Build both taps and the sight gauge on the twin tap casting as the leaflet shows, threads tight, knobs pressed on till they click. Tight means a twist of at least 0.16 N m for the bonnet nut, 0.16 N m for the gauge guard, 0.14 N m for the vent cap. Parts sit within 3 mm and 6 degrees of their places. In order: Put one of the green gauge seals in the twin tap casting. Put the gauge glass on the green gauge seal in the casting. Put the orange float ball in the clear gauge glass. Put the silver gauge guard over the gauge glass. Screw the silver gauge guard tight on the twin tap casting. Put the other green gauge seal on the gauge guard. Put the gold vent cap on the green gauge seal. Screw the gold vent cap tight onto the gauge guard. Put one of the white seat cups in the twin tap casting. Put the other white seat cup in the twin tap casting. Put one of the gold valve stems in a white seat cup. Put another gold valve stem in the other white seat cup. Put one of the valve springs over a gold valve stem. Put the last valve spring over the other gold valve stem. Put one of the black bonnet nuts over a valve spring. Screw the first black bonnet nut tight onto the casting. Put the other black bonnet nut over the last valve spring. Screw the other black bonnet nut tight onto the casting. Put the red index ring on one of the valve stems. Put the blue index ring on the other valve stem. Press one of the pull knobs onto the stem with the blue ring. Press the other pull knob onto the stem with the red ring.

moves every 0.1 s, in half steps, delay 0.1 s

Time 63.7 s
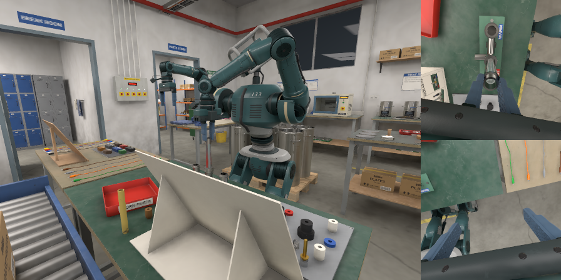C512 R439511554500600501428500569110e486461613 L500544458500600500583500555025e564456437

L500500500500606500500
L500500500500612500500
L500500500500614502500
L500500500500612502500
L498500500500614502500
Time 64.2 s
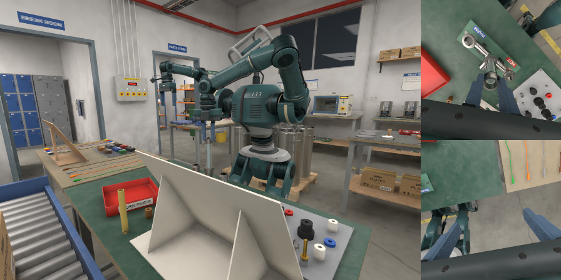C512 R439511554500600501428500569110e486461613 L500544458500600499594500465025e564463429

L498500500500614502500
L498500500502612500500e499528480
L498500500502612500500
L498500500500612502500
L498500500502614502500
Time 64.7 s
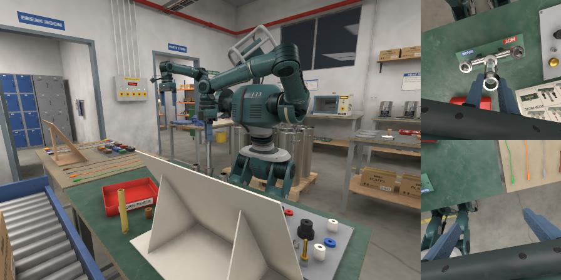C512 R439511554500600501428500569110e486461613 L500544458501600499520499402025e563471423

L498500500502614502500e500526486
L498498502502614502500
L496498503500614502500
L498498502500614502500
L498498502502614502500e498522490
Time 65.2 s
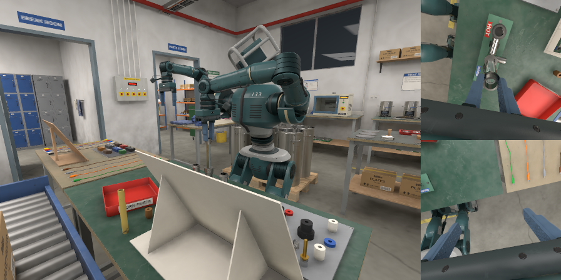C512 R439511554500600501428500569110e486461613 L500544458500600499427500432025e563478420

L498498502502612502500
L498498502500614502500
L498498502500614500500
L498498502500614502500e497516496
L500498502500612502500
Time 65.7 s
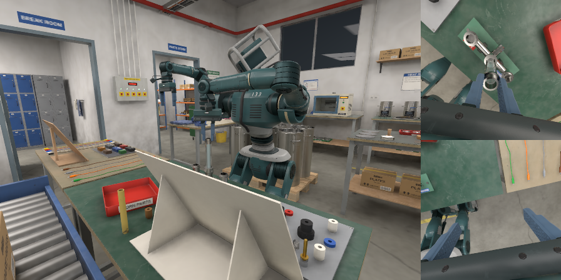C512 R439511554500600501428500569110e486461613 L500544458500600500407500536025e562485417

L500498502500612500500
L500498502500612500500
L500498502500614500500
L500498502500614500500e499512496
L502498502500612500500
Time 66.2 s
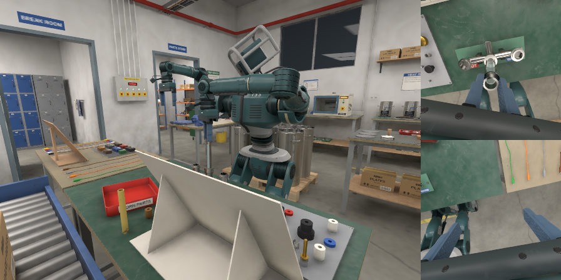C512 R439511554500600501428500569110e486461613 L499544458500600500482500598025e561490416

L502498502500608500500
L502498500500576500500
L502498500500534500500
L502498500500508500500
hold
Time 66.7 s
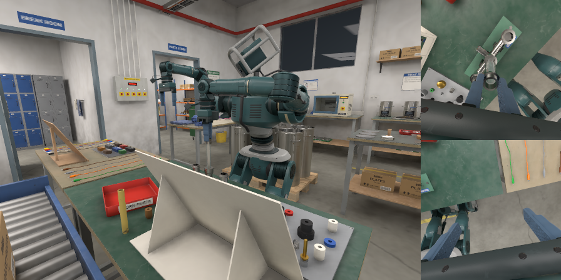C512 R439511554500600501428500569110e486461613 L499544458500600500536500593025e561493416

L502498500500500500510
L502498500500498500508
hold
hold
L500500500500498500500
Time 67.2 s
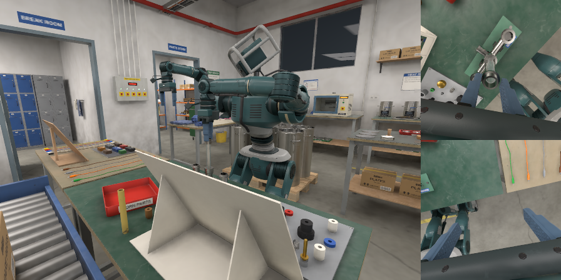C512 R439511554500600501428500569110e486461613 L500544458500600500535500594033e561493415

L500500500500464500500
L500500500500420500500
L500500500500394500500e503480504
L500500500502388500500
L500500500502388500500
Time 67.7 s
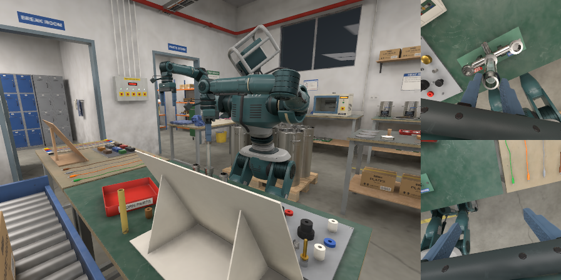C512 R439511554500600501428500569110e486461613 L500544458500600499480500598033e561491416

L500500500500386500500
L500500500500386498500e499478508
L500500502500388500500
L500500500500386500500
L500500500502386500500
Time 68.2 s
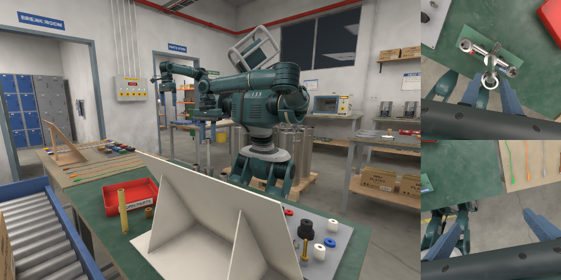C512 R439511554500600501428500569110e486461613 L500544459500600499406500535033e562486417

L500500500502386500500e503478508
L500500500500388500500
L500500500500388500500
L500500500500386500500
L500500500500386500500e502472512
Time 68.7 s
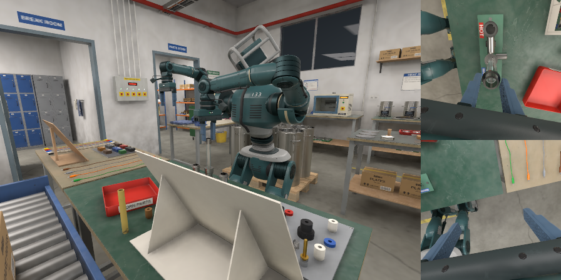C512 R439511554500600501428500569110e486461613 L500544458500600500421500438033e563481419

L500500500500388498500
L500500500500388500500
L500500500500388500500
L500500500500388500500e503470516
L500500500502388500500
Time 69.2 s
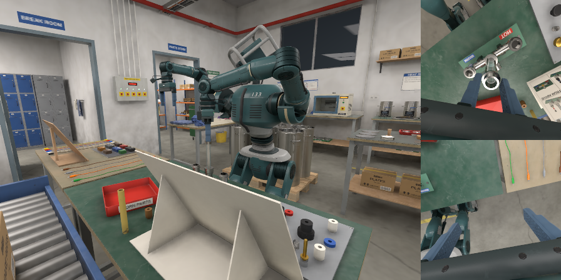C512 R439511554500600501428500569110e486461613 L500544458500600500520500402033e563473423

L500500500500388500500
L500500500500386500500
L500500502500388500500e500468524
L500500500500388498500
L500500500500388498500
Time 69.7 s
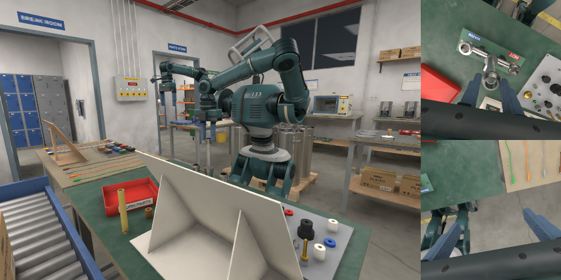C512 R439511554500600501428500569110e486461613 L500544458500600500590500456033e564466427

L500500500500386500500
L500500500500388500500e502464534
L500500500500390500500
L500498500500424500500
L500500500500466500500
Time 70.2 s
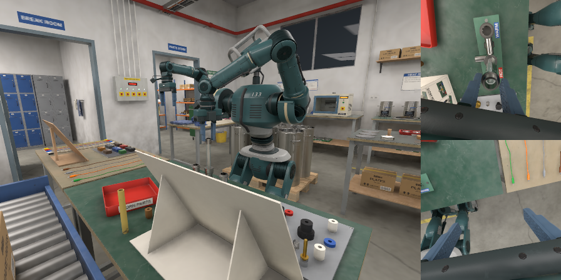C512 R439511554500600501428500569110e486461613 L500544458500600499586500551033e564458435

hold
L500500500500500500481
hold
hold
hold
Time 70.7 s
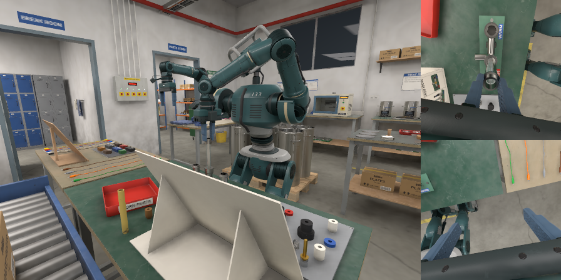C512 R439511554500600501428500569110e486461613 L500544458500600500582500557025e564457436

L500500500500504500500
L500500500500538500500
L500500500500580500500
L500498500500606500500
L500498500500614500500
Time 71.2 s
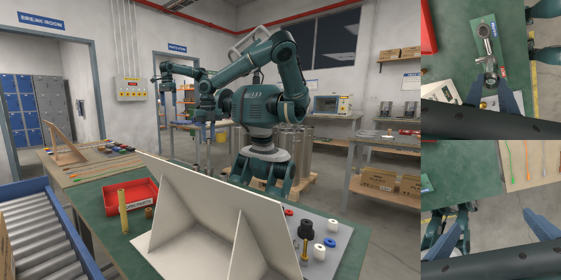C512 R439511554500600501428500569110e486461613 L500544458500600499597500523025e564459434

L500498500502614500500
L500498500502612500500
L500498500500612502500
L498498500500612502500e501526480
L498498500500614502500
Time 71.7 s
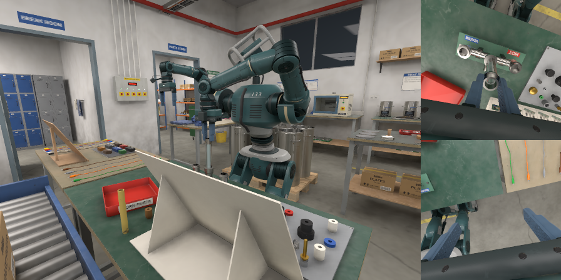C512 R439511554500600501428500569110e486461613 L500544458500600499571499430025e564468426

L498498500500614502500
L498498500500612502500
L498498500502612502500e500524486
L498498500502614502500
L498498502500614502500
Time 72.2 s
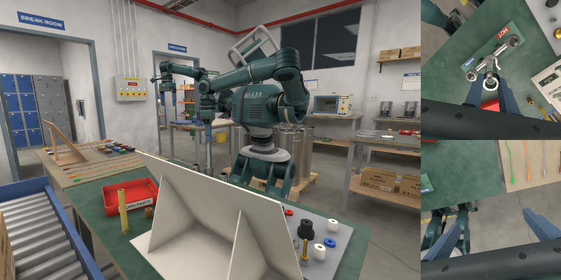C512 R439511554500600501428500569110e486461613 L500545458500600499477500403025e563475421

L498498502500614502500
L498498502500612502500
L498498502500612502500e499520492
L498498502502614502500
L498498502500612500500
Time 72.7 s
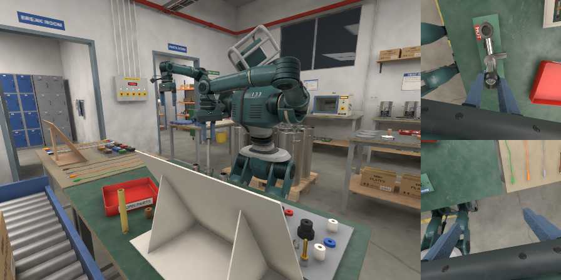C512 R439511554500600501428500569110e486461613 L500545458500600500402500478025e563483418

L498498502500612500500
L500498502500614502500e501516494
L500498502502616502500
L500498502500614500500
L500498502500614500500
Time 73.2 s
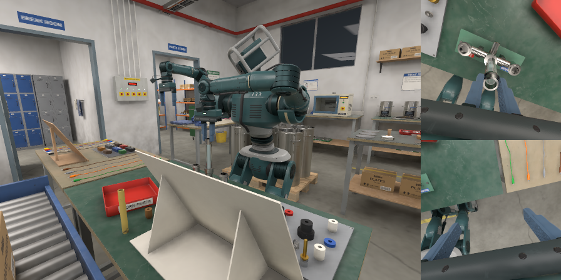C512 R439511554500600501428500569110e486461613 L500545458500600500423500564025e562487417

L500498502500614500500e499512496
L500498502500614500500
L502498502500612500500
L502498500500612500500
L502498500500576500500
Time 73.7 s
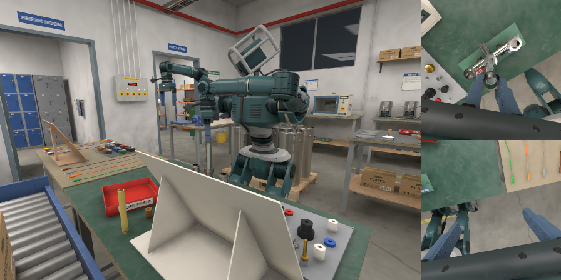C512 R439511554500600501428500569110e486461613 L500545458500600500523500597025e561493416

L502496500500534500500
hold
hold
L502496500500498500510
L502496500500498500508
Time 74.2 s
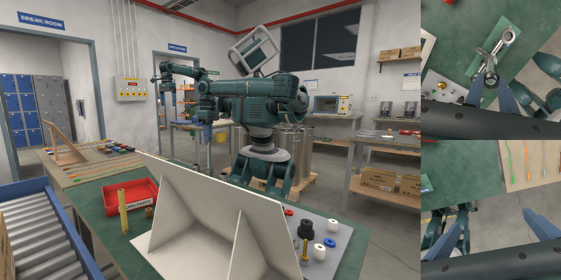C512 R439511554500600501428500569110e486461613 L500545458500600500538500593025e561493415

hold
L500502500
L498502500500498500500
L500502500500464500500
L500500500500420500500e504484501
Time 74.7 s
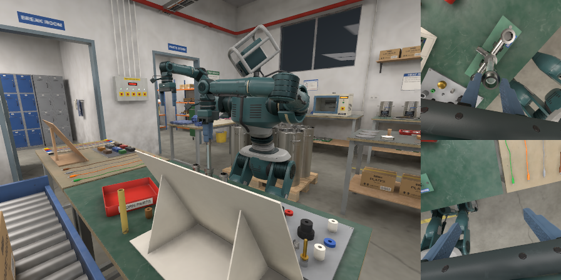C512 R439511554500600501428500569110e486461613 L500544458500600500534500594033e561493415

L500500500500394500500
L500500500500388500500
L500500500502386500500
L500498500502386500500e505480503
L500500500500388500500
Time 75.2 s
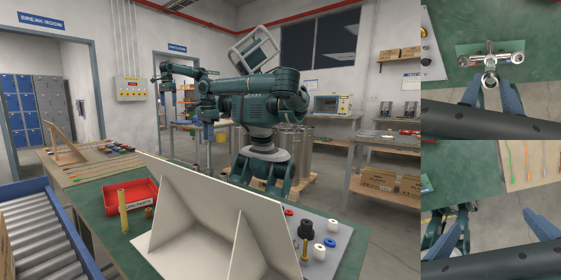C512 R439511554500600501428500569110e486461613 L500544458500600500435500576033e562488416

L500500502500388500500
L500500500500388500500
L500500500502386500500e503476508
L500500500502386500500
L500500500500388500500
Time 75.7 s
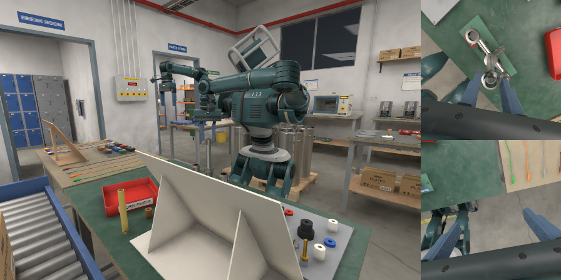C512 R439511554500600501428500569110e486461613 L500545458500600500400500495033e562484417

L500500500500388498500
L500500500500388498500
L500498500500388500500
L500500500500388500500e504472512
L500500500500388500500
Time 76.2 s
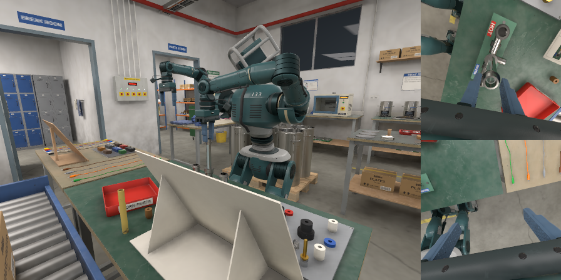C512 R439511554500600501428500569110e486461613 L500544458500600500460500408033e563477420

L500500500500388500500
L500500500500386500500
L500500500500386500500
L500500500500386500500e501468520
L500500500500386500500
